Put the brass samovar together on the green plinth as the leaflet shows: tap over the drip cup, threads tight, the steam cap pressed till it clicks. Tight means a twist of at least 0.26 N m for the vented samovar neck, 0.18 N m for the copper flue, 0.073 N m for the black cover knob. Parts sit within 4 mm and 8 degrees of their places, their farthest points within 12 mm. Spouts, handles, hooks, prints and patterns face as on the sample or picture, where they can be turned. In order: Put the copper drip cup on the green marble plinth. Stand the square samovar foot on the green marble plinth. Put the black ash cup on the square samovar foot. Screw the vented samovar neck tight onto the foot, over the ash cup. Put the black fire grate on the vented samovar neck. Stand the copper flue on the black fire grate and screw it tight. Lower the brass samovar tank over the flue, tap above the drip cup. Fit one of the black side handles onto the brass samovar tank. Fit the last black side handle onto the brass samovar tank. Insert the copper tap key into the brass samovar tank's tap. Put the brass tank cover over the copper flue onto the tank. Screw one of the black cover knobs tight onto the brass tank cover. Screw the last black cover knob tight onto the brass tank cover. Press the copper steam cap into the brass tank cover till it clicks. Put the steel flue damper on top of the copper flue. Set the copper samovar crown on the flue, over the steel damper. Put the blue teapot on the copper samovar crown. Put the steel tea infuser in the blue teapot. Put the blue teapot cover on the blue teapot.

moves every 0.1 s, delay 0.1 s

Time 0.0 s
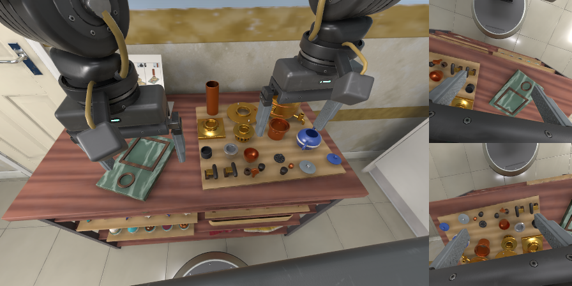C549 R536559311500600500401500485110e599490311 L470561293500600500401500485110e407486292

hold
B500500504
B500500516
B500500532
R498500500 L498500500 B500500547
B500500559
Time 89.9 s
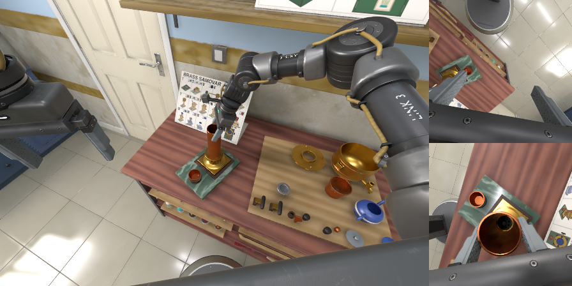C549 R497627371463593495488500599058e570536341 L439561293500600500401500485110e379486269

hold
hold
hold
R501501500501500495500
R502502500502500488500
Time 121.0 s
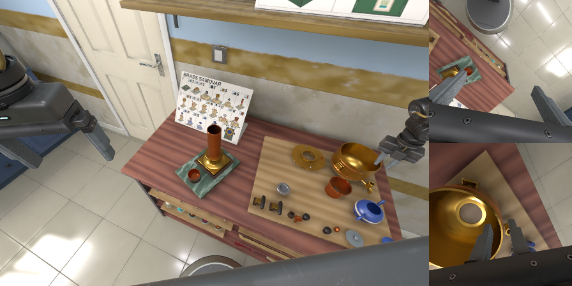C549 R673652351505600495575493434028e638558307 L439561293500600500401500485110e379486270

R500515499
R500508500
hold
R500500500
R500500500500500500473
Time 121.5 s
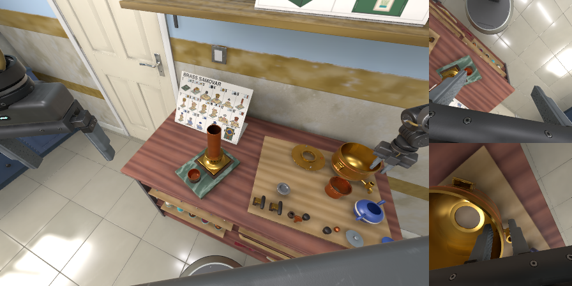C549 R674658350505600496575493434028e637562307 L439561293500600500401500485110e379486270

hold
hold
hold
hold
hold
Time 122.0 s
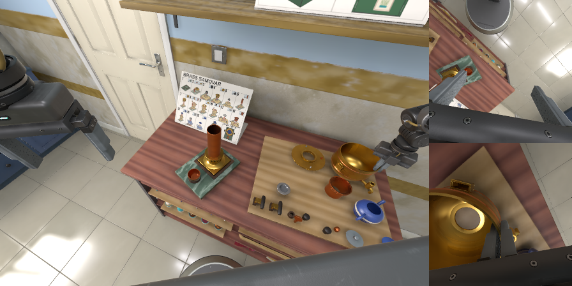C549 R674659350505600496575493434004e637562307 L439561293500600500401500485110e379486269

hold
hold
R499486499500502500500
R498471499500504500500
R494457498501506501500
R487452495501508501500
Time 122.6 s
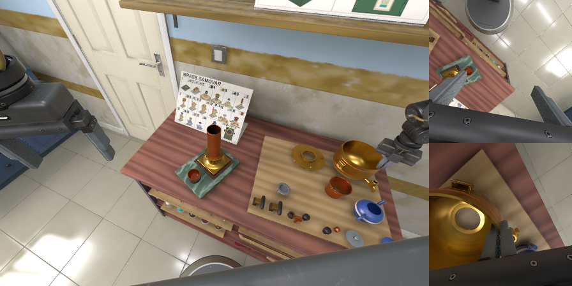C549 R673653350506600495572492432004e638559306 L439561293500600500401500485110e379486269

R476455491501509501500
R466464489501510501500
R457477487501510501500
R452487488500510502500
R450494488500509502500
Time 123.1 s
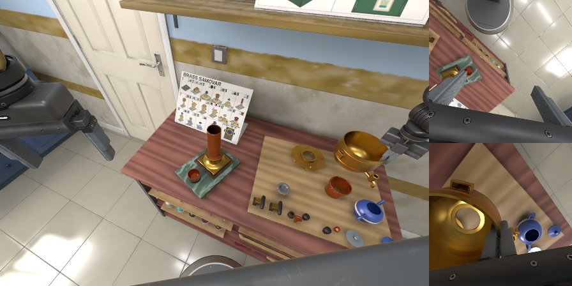C549 R660636346506600495561492421004e646549294 L439561293500600500401500485110e379486270

R449497490500508502500
R448497491501508501500e504498493
R448497491501508501500e500495500 Le500500501
R448495492501509501500e497494504
R447494493500508502500e496492508
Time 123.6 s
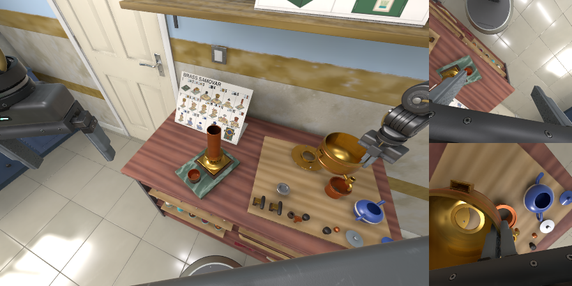C549 R636636340505600494549492413004e648548290 L439561293500600500401500485110e379487270

R448492495500508502500e492490513
R449491497500508501500e491489516
R449489497501508501500e490491517
R449486498501507501500e485486521
R449485499501507501500e483484523
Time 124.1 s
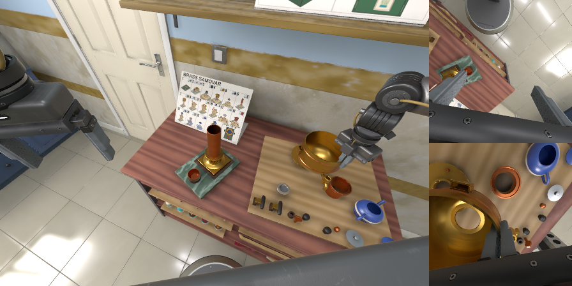C549 R612632338504600493536492407004e644544297 L439561293500600500401500485110e379487269

R451484500500507501500e481484524
R451481501501508501500e480479523
R452480501501508501500e476478524
R453479502501507501500e475479523
R453478502501507501500e473483523
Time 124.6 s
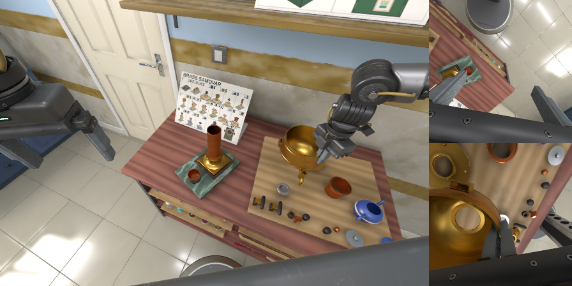C549 R589624338503600493524492403004e634535309 L439561293500600500401500485110e379487270

R454477503501507501500e471477521
R454476504501507501500e467472520
R455476505501507501500e466473518
R454475505501507501500e466479517
R455474506501507501500e467481515
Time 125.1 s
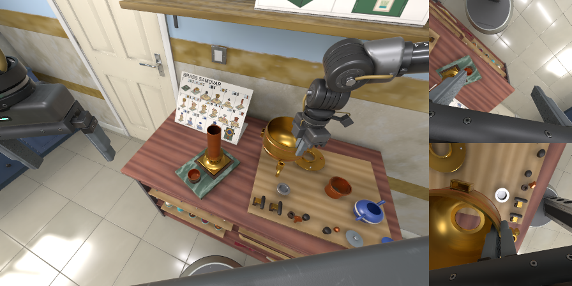C549 R567614339501600492512492401004e619524319 L439561293500600500401500485110e379487270

R456474506501507501500e466483514
R456474507501507500500e465482513
R455474507501507500500e464481511
R455475507502506500500e460477508
R454475508502506501500e460473504
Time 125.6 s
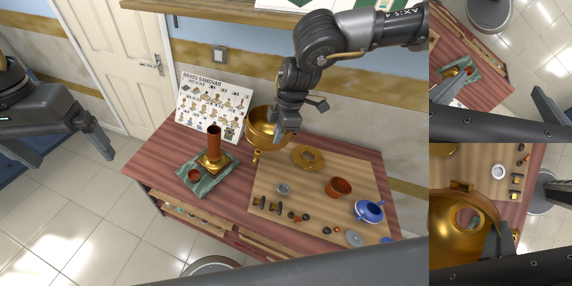C549 R546602342501600492500492400004e602515326 L439561293500600500401500485110e379487270

R455476509501507501500e460477503
R455477509501507501500e460483504
R454480510502507500500e459489505
R454483510502506500500e458491504
R452487511501506500500e455495504
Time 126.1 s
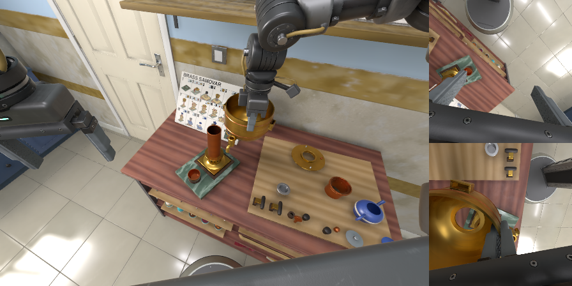C549 R526593346500600492490492401004e582506329 L439561293500600500401500485110e379487270

R451490511501506501500e455498504
R450497511502507500500e453503504
R453504510502507500500e455507504
R460511508501506500500e460511504
R468514507501505501500e468512504
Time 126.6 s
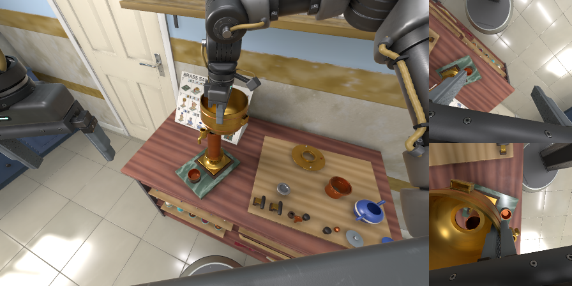C549 R501591351499600492478492403004e560506331 L439561293500600500401500485110e380487270

R479512505
R489507503502502500500
R497501501
hold
hold
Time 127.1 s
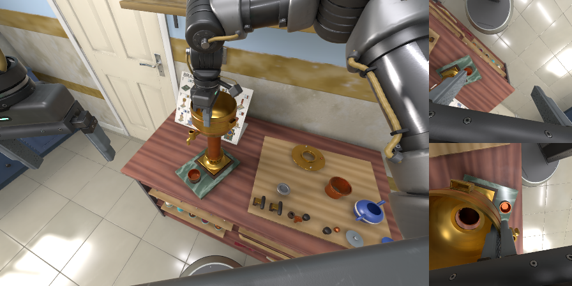C549 R493596352498600492474492404004e550510332 L439561293500600500401500485110e379487270

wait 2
R499499500
R499500500502502499500
R498502500502503499500
R498502500502504498500
R498503500
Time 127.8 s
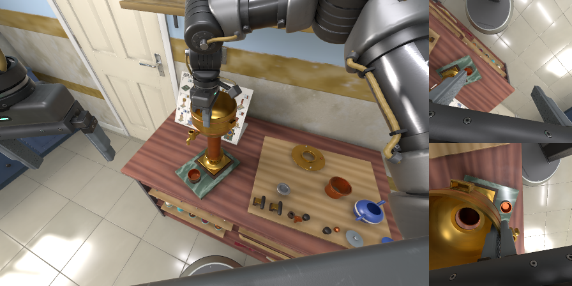C549 R493596352499600493472493404004e549511332 L439561293500600500401500485110e379487270

R499503501
R500504500
R500504500
R500504500
R500504500
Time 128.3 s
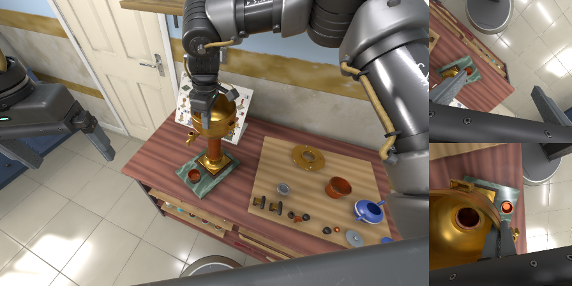C549 R492599352500600494470494405004e548513332 L439561293500600500401500485110e379487270

R500504500
R500504499
R500504500
R501504500
R501503500
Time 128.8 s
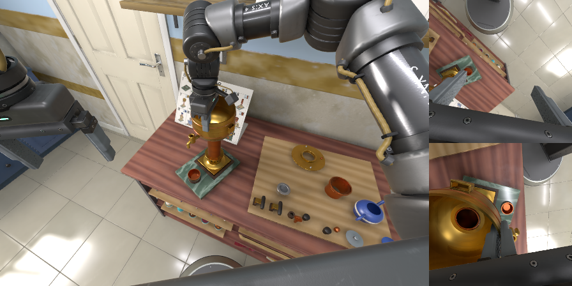C549 R492602352500600493470494405004e547514333 L439561293500600500401500485110e379487270

hold
hold
hold
R500506500
R500515500
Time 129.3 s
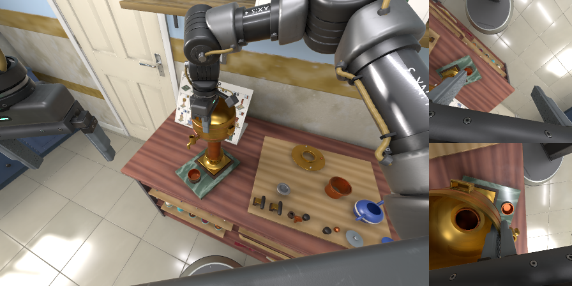C549 R492603352500600494470494405004e548515333 L439561293500600500401500485110e379487270

R500524500
R500527500
R500529500e496517505
R500529500e497518505
R500528499e497519505
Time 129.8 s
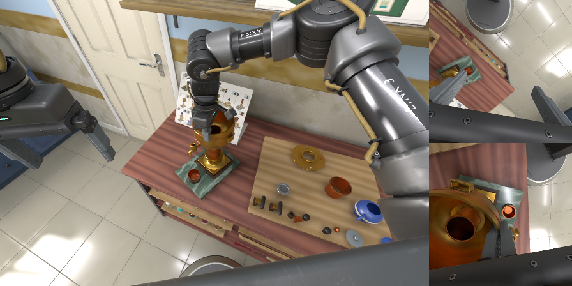C549 R492615353500600493470494405004e547523336 L439561293500600500401500485110e379487269

R500528500e498520505
R500529500e496519504
R500529500e495518503
R501527500e497518503
R500524500e496516502
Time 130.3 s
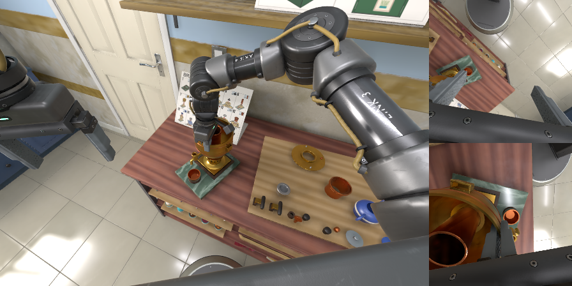C549 R492630353500600493470494405004e545532338 L439561293500600500401500485110e379487270

R500519500
R500513500
R500507499
R500503499
hold
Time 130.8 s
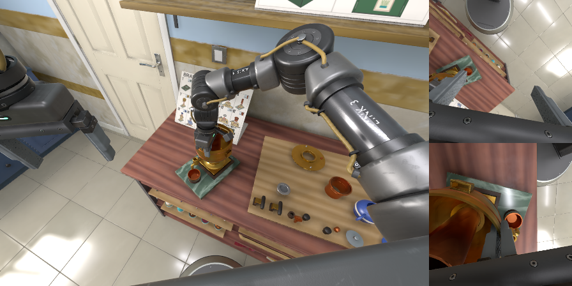C549 R492638353500600494470494405004e544539339 L439561293500600500401500485110e379487270

R501500500
hold
hold
R501500500
R502500500
hold
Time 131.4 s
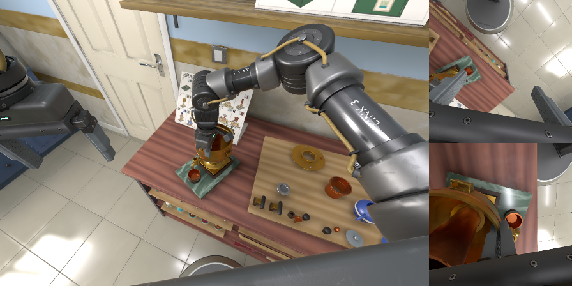C549 R492638353499600494470494405004e544539339 L439561293500600500401500485110e379487270

hold
hold
R500499500501500500500
hold
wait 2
R500498500
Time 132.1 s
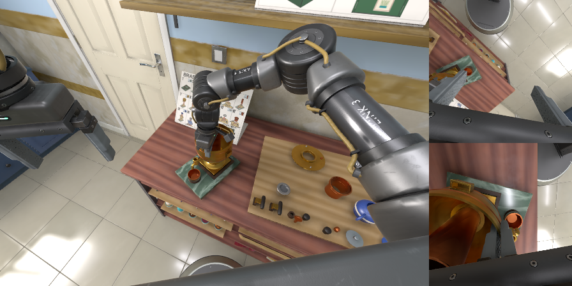C549 R493638353499600494470494405004e545539339 L439561293500600500401500485110e379487270

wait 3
R500499500501500500519
R500500500500500500500
R501501500500500499500
hold
hold
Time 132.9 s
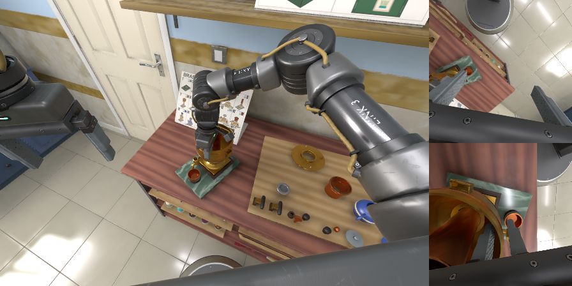C549 R493638353500600494470494405023e545539339 L439561293500600500401500485110e379487270

R500494500
R500483499
R501475498
R504473496
R513475488500500501500
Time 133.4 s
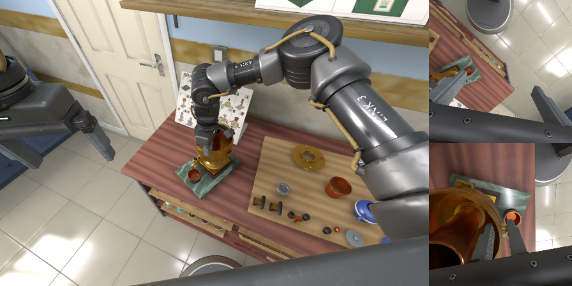C549 R493632352500600494470494405023e545535339 L439561293500600500401500485110e379487270

R522476477501500501540
R532486468501500502540e540483500
R537500463502500502540e542494501
R539516464501501502536e538507502
R538528467501501501500
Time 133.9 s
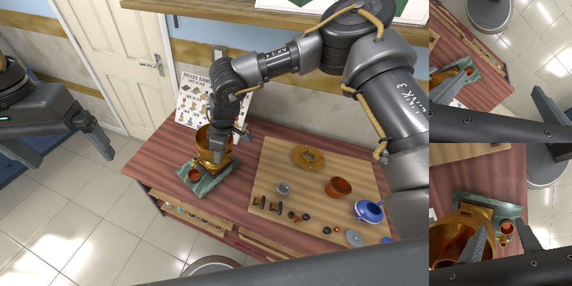C549 R506626340497600497470496405057e560528339 L439561293500600500401500485110e379487270

R537535473501501501500
R537539476501500501500
R538540479501500501500
R539540481501500501500
R540540482502501502500
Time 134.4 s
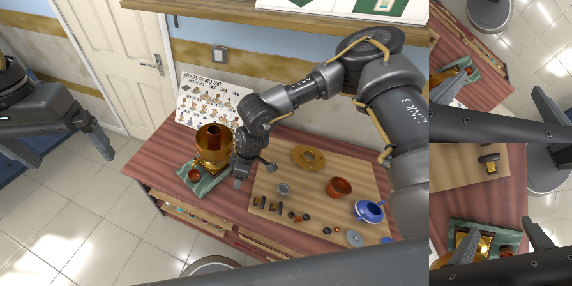C549 R522641329495600499470497405072e576540341 L439561293500600500401500485110e379487270

R540540483
R541539484502501502500
R540536486e546538483
R537531488502501501500e545533481
R531525491e537525482
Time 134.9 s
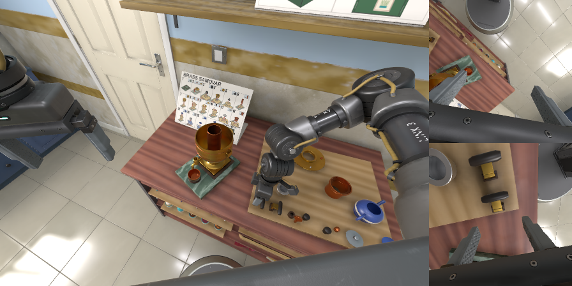C549 R543661321492600501468499405072e595557337 L439561293500600500401500485110e379487270

R522517494
R513510497
R505504499
hold
hold
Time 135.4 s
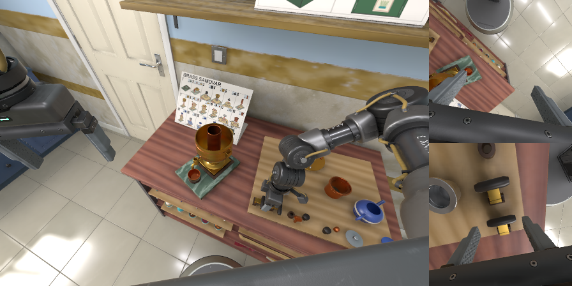C549 R551668319492600503468500405072e607565331 L439561293500600500401500485110e379487270

hold
R500501500
R498506500500499501500
R496512500
R496516501
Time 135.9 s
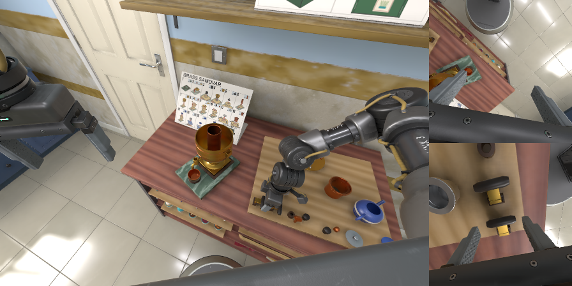C549 R550669319492600502468500405072e607566331 L439561293500600500401500485110e379487270

R496517501501500501500
R498515501
R499512500
hold
hold
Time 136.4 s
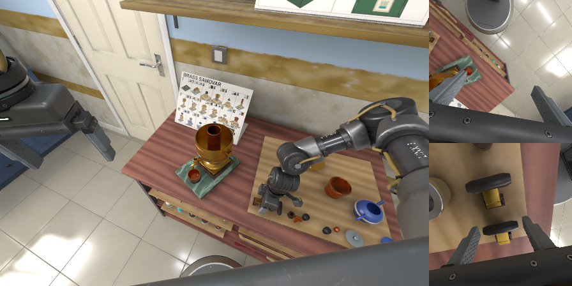C549 R549676319491600503468500405072e606572330 L439561293500600500401500485110e379487270

R500500500
R500500500500500500472
hold
hold
hold
hold
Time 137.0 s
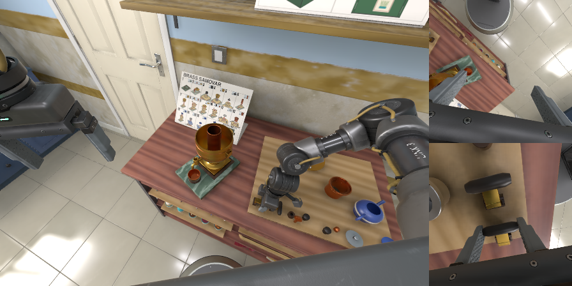C549 R549676319491599503469500405055e606572330 L439561293500600500401500485110e379487270

hold
R500490500
R499480500
R496474501500501500500
R490474502500504499500e487479511
R479470506499506499500e473475516
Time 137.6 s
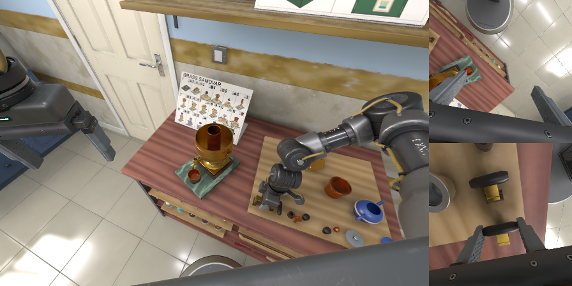C549 R549671319491599503468500405054e606568331 L439561293500600500401500485110e379487270

R470465509499508498500
R464461512499510498500
R463459514499510497500
R464458517499510498500
R466457519499510498500
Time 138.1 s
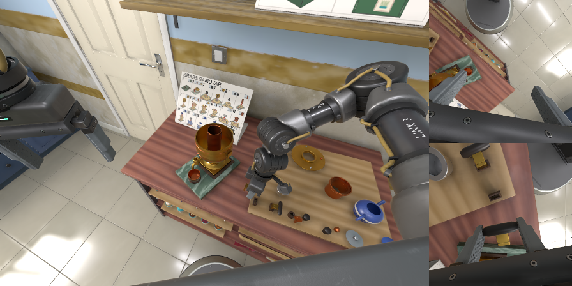C549 R534652324494600503454500411054e590555338 L439561293500600500401500485110e380487270

R469457523499511498500e469460504
R472457526499511498500
R477458532499511498500
R482461536498511498500
R490472539498511499500
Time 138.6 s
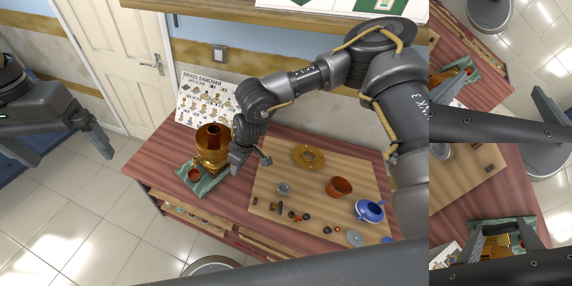C549 R520631336498600502439500421054e576536340 L439560293500600500401500485110e380486269

R496483539499510499500
R500495533500507499500
R500502523500505499500
R500504511
hold
